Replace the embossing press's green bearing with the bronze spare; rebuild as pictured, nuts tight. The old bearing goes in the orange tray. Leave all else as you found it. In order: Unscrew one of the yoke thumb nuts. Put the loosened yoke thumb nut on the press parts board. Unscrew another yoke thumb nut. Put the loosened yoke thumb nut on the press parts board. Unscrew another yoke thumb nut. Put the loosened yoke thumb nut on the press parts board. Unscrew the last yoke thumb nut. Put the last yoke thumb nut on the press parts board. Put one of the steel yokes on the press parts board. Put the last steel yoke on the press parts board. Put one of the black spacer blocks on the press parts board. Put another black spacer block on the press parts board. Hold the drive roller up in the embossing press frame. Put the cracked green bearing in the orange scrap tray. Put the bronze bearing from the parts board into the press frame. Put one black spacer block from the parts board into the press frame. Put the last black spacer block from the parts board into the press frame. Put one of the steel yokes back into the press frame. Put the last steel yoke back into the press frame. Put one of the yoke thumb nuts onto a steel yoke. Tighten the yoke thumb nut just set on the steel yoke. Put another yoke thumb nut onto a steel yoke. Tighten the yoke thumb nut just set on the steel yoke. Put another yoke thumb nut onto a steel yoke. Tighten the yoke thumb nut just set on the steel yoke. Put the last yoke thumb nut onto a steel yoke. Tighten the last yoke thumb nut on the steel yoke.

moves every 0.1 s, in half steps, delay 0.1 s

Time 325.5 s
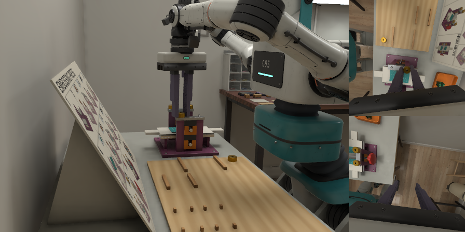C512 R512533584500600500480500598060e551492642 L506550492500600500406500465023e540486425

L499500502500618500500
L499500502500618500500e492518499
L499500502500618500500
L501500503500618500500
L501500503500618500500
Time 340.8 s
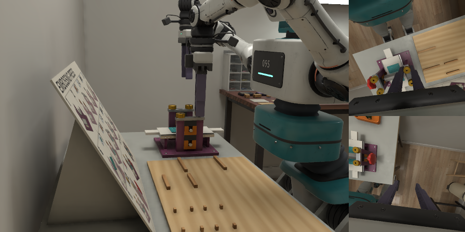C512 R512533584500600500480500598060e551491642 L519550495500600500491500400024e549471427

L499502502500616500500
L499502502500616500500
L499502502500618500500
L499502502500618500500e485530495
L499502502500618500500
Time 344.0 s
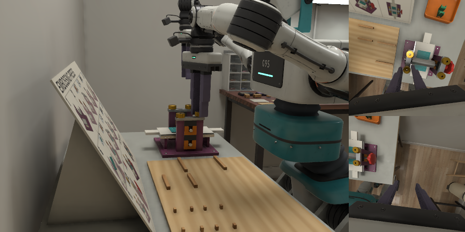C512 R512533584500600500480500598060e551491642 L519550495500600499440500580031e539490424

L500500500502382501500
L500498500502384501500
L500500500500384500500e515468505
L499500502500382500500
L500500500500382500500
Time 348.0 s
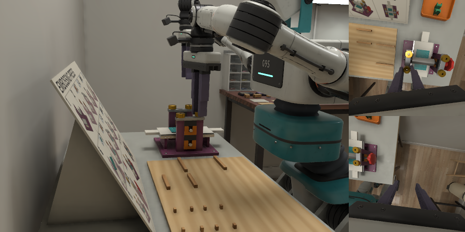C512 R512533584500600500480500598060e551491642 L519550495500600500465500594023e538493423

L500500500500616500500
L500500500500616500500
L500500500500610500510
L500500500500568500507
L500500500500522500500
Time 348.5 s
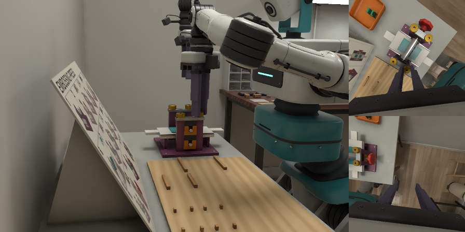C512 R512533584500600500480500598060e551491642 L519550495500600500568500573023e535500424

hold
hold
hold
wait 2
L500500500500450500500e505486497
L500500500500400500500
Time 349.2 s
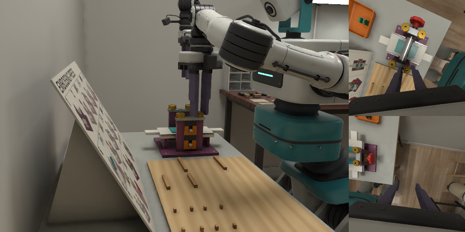C512 R512533584500600500480500598060e551491642 L519550495500600500575500566030e535500424

L500500500500384500500
L500500500500384500500e511470498
L500500500500384500500
L500500500500382500500
L500500500500382500500
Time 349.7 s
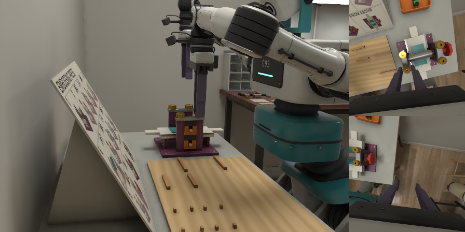C512 R512533584500600500480500598060e551491642 L519550495500600499480500598030e537493424

L500500500502384501500e513472498
L500500500502384501500
L500500500500382500500
L500500500500382500500e514470503
L500500500500384500500
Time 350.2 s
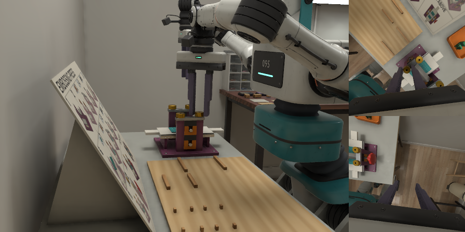C512 R512533584500600500480500598060e551491642 L519550495500600500403500524030e540486424

L500500500502384501500
L500500500502384501500e519466506
L500498500500382500500
L502498501500382500500
L500500500500384500500
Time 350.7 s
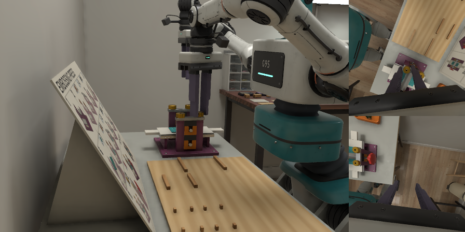C512 R512533584500600500480500598060e551491642 L519550495500600500437500423030e545477425

L500500500500384500500e522462516
L500500500500384500500
L500500500500384500500
L500500500500382500500
L500500500500382500500e526460528
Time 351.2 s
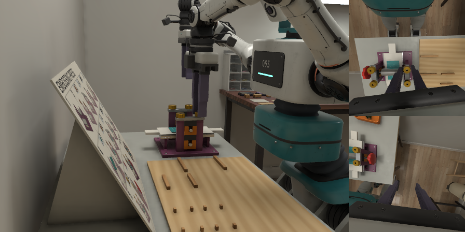C512 R512533584500600500480500598060e551491642 L519550495500600500542500409030e551467429

L500500500498384499500
L500498500500392500469
L500500500500434500500
L500500500500478500500
hold
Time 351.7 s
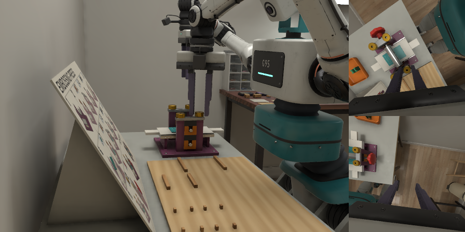C512 R512533584500600500480500598060e551491642 L519550495500600500599500483030e558458436

hold
hold
L500500500500508500500
L500500500500550500500
L500500500500594500500
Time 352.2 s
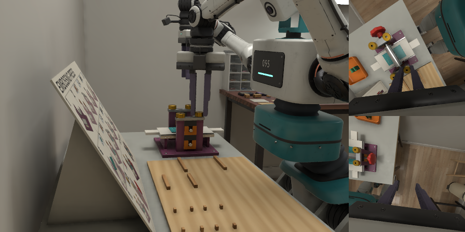C512 R512533584500600500480500598060e551491642 L519550495500600500597500477023e557458436

L500500500500614500500
L500500500500618500500
L500500500500616500500e477534480
L500500500500616500500
L500500500500618500500
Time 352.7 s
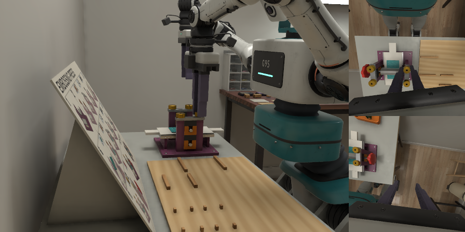C512 R512533584500600500480500598060e551491642 L519550495500600500525500403023e550468429

L500500500500618500500
L500500500501616498500e480532489
L500500500501616498500
L500500500500616500500
L500500500500618500500
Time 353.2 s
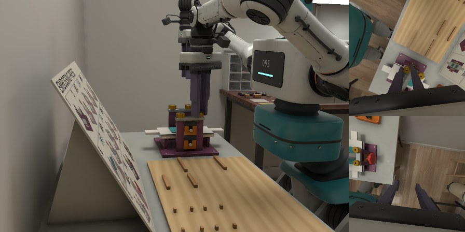C512 R512533584500600500480500598060e551491642 L519550495500600500423500436023e545478425

L500500500500618500500e487530496
L500500500500616500500
L500500500500616500500
L500500500500618500500e488524498
L500500500500618500500
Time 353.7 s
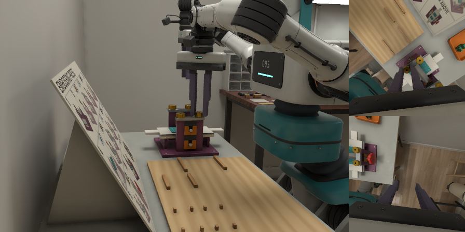C512 R512533584500600500480500598060e551492642 L519550495500600500409500541023e540487423

L500500500500616500500
L500500500500616500500
L500500500500618500500
L500500500500618500500e491522503
L500500500500618500500
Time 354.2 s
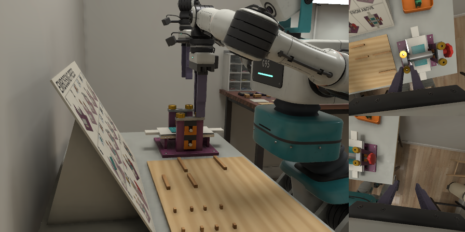C512 R512533584500600500480500598060e551491642 L519550495500600500498500600023e537495423

L500500500500618500500
L500500500500608500510
L500500500500566500508
L500500500500522500500
hold
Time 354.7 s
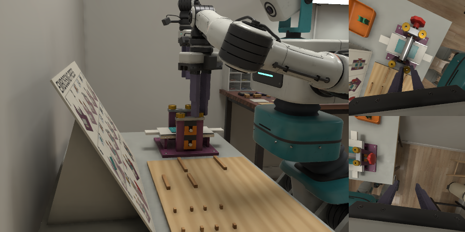C512 R512533584500600500480500598060e551491642 L519550495500600500575500567031e535501424

L500500500500500500500
hold
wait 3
L500500500500450500500e506480500
L500500500500400500500
L500500500500384500500
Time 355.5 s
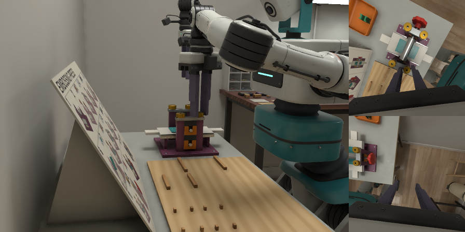C512 R512533584500600500480500598060e551491642 L519550495500600500564500577031e535499424

L502500501501384498500
L499498502500382500500
L500500500500382500500e511470499
L500500500500384500500
L500500500500384500500
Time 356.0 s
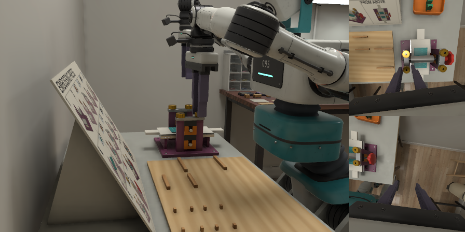C512 R512533584500600500480500598060e551491642 L519550495500600500458500591031e538492424

L500500500500382500500
L500500500500382500500e515470499
L500500500502384501500
L500498500500384500500
L500500500500382500500e517466506
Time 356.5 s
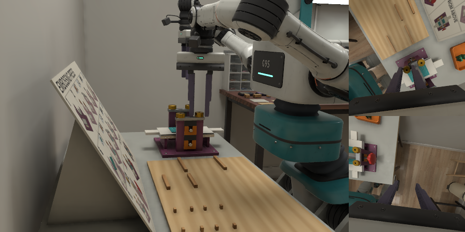C512 R512533584500600500480500598060e551491642 L519550495500600500400500502031e541485424

L499500502500382500500
L500500500500384500500
L500500500499384502500
L500500500499384502500e521462511
L500498500500384500500
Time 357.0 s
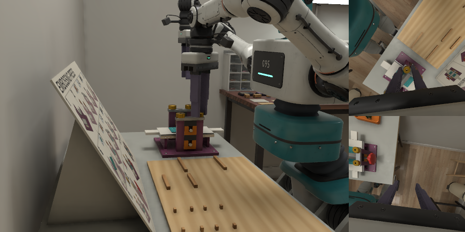C512 R512533584500600500480500598060e551491642 L519550495500600500455500411031e546476426

L500498500500382500500
L500500500500382500500
L502500501500384500500e526462522
L500500500500384500500
L500500500500384500500
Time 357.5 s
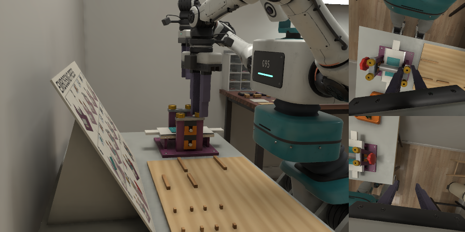C512 R512533584500600500480500598060e551492642 L519550495500600500562500421031e552466430

L500500500500392500469
L500500500500432500500
hold
hold
hold
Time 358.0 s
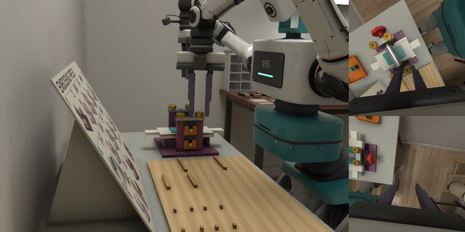C512 R512533584500600500480500598060e551492642 L519550495500600500599500485031e557459435

hold
hold
hold
L500500500500508500500
L500500500500550500500
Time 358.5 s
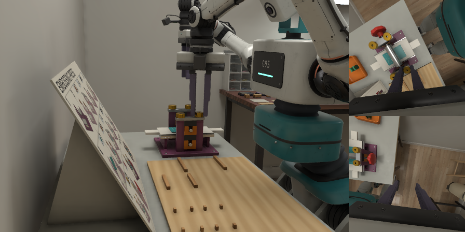C512 R512533584500600500480500598060e551492642 L519550495500600500599500483023e557459435

L500500500500594500500
L500500500500612500500e477532475
L500500500500616500500
L500500500500618500500
L500500500500618500500
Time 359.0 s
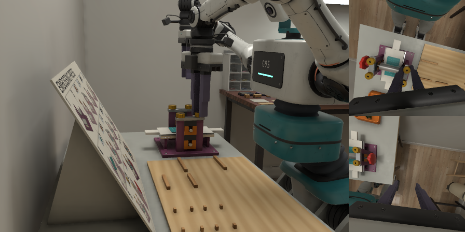C512 R512533584500600500480500598060e551492642 L519550495500600500546500411023e551467430

L500500500500616500500e478532484
L499500502501616498500
L499500502501616498500
L499500502500616500500e484532490
L499500502502618501500
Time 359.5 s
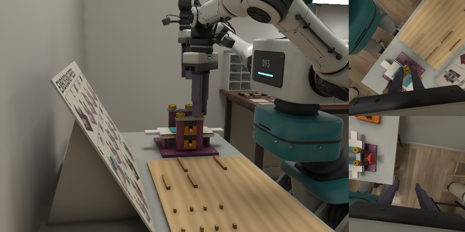C512 R512533584500600500480500598060e551491642 L519550495500600499440500420023e545477425

L499500502503618499500
L499500502501618498500e485530495
L499500502501616498500
L499500502500616500500
L499500502503618499500
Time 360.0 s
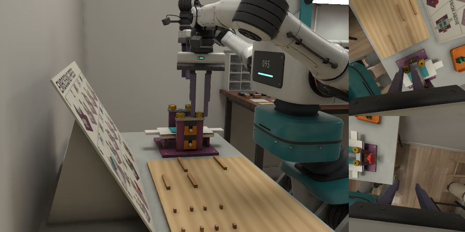C512 R512533584500600500480500598060e551492642 L519550495500600499402500520023e541485424

L499500502501618498500e488526498
L501500503500616500500
L501500503500618500500
L501500503500618500500
L502500501500616500500e493520502
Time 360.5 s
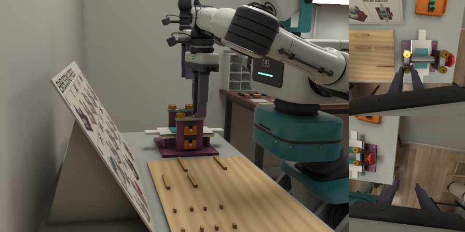C512 R512533584500600500480500598060e551491642 L519550495500600500476500597023e537494423

L502500501500618500500
L502500501500618500500
L502500501500608500510
L500500500500568500507
hold
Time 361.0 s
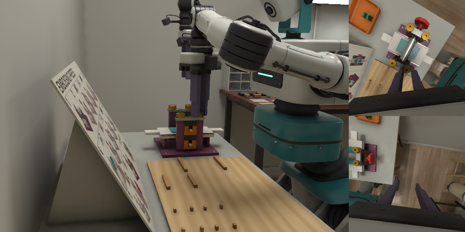C512 R512533584500600500480500598060e551492642 L519550495500600500572500569024e535500424

hold
hold
hold
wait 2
L500500500500452500500e504484499
L500500500500404500500
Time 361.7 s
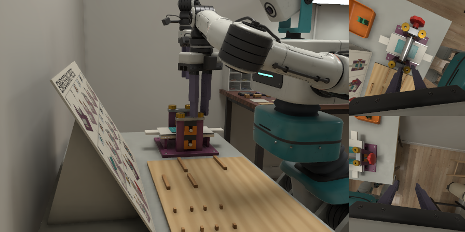C512 R512533584500600500480500598060e551491642 L519550495500600500575500567030e535501424

L502500501500388500500
L500500500500386500500
L500500500501386498500e509476497
L500498500501386498500
L500498500500386500500
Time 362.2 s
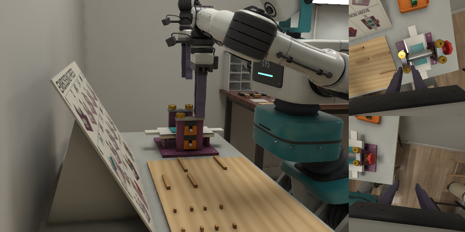C512 R512533584500600500480500598060e551491642 L519551495500600500483500599030e537495424

L500500500500388500500e513470498
L500500500500388500500
L500500500500386500500
L500500500500386500500
L500500500499386502500
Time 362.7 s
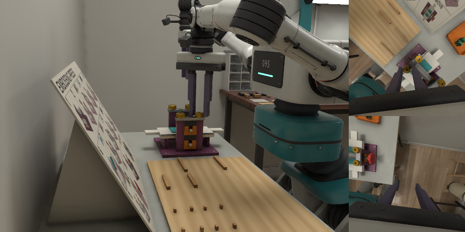C512 R512533584500600500480500598060e551491642 L519550495501600500405501530030e540487424

L500500500499386502500e516466503
L500500500500388500500
L500500500502388501500
L500500500500386500500e519468506
L500498500500386500500
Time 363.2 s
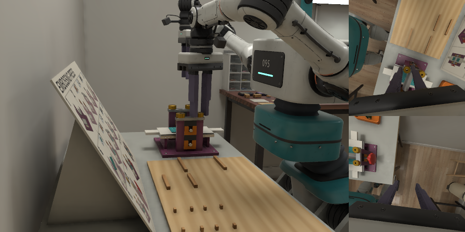C512 R512533584500600500480500598060e551491642 L519551495500600500429500430030e544479425

L499498502500386500500
L500500500500388500500
L500500500500396500469e522464516
L500500500500434500500
hold
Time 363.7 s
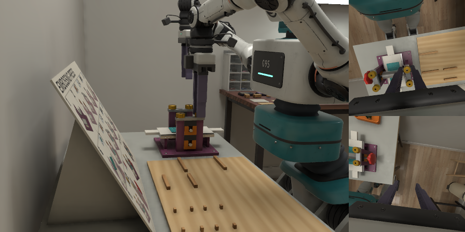C512 R512533584500600500480500598060e551491642 L519550495500600500527500404030e549470428

hold
hold
hold
L500500500500508500500
L500500500500550500500
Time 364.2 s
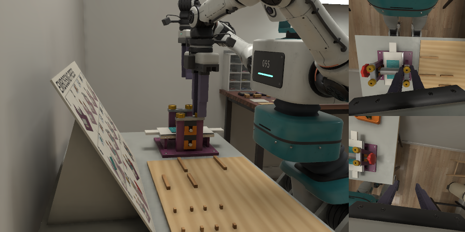C512 R512533584500600500480500598060e551491642 L519550495500600500537500407024e550469429

L502500501500594500500
L500500500500614500500
L500500500500616500500
L500500500500616500500e482530490
L500500500500618500500
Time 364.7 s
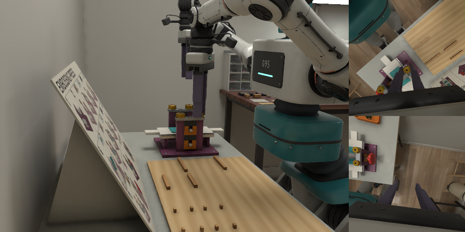C512 R512533584500600500480500598060e551491642 L519550495500600500457500410024e545477425

L500500500500618500500
L500500500500616500500
L500500500500616500500e489528496
L500500500500616500500
L500500500500618500500
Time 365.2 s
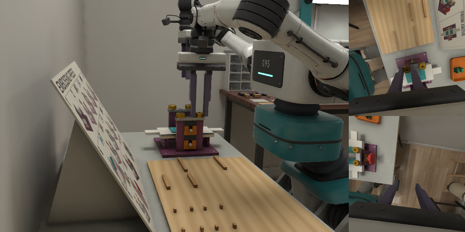C512 R512533584500600500480500598060e551492642 L519550495500600500400500500024e541485424

L500500500500618500500e488526498
L500500500500616500500
L500500500500616500500
L500500500500618500500
L500500500500614500500e492518504
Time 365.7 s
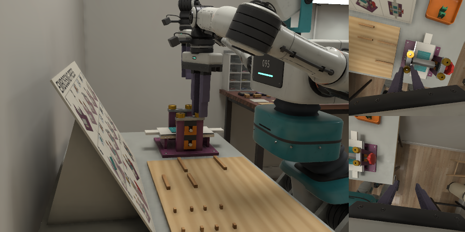C512 R512533584500600500480500598060e551491642 L519550495500600500457500590024e537493423

L500500500500596500500
L499500502500576500500
L499500502500568500500
L499500502500568500500
L499500502500568500500
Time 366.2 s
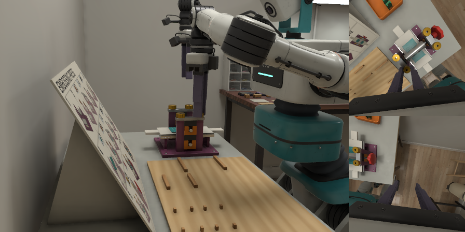C512 R512533584500600500480500598060e551491642 L519551495500600500540500592024e536498424

L500500500500564500500
L502500501500540500500
hold
hold
L500500500500504500515
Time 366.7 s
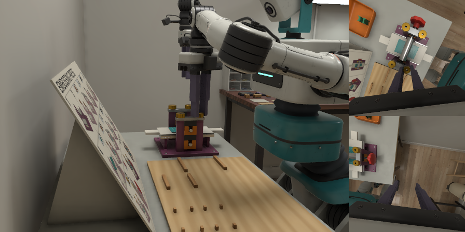C512 R512533584500600500480500598060e551491642 L519550495500600500574500567023e535501424

hold
hold
hold
hold
hold
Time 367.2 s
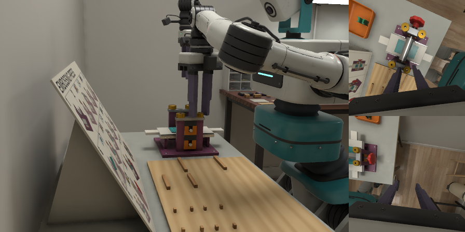C512 R512533584500600500480500598060e551491642 L519550495500600500575500566038e535501424

L500482500e508470501
L501462498e515450501
L505452491e516458497
L508452482
L517450463
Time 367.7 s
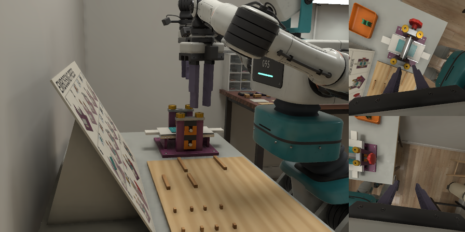C512 R512533584500600500480500598060e551492642 L519542494500600500575500566038e537494424

L527448446500498500540e534474461
L531450439498500499540e543472453
L528456442499500497540e542478457
L522468455499500497540e537480466
L515478469500500500540e531480477
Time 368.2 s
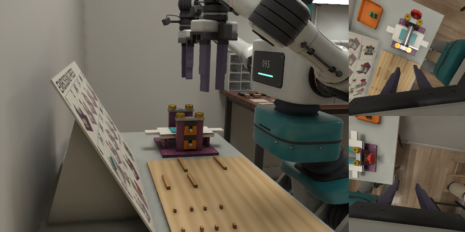C512 R512533584500600500480500598060e551492642 L526529480500600500575500566057e547488413

L507488485500500500540e518486489
L501496496498500499540e506492500
L500502500498500499524
hold
L500500500
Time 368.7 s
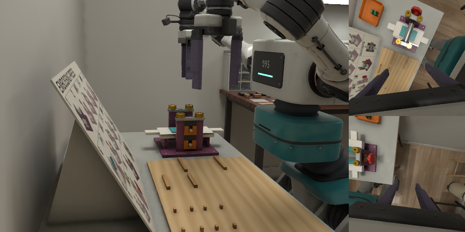C512 R512533584500600500480500598060e551492642 L528527477500600500575500566128e551484410

hold
hold
hold
hold
hold
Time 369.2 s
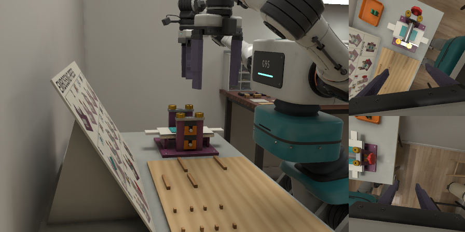C512 R512533584500600500480500598060e551492642 L528527477500600500575500566128e551484410

hold
hold
hold
hold
hold
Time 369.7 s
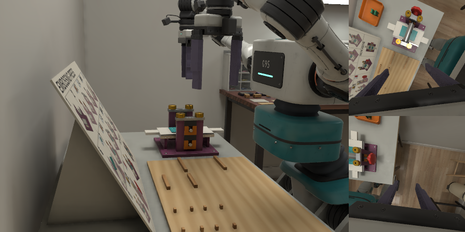C512 R512533584500600500480500598060e551492642 L528527477500600500575500566128e551484410

done
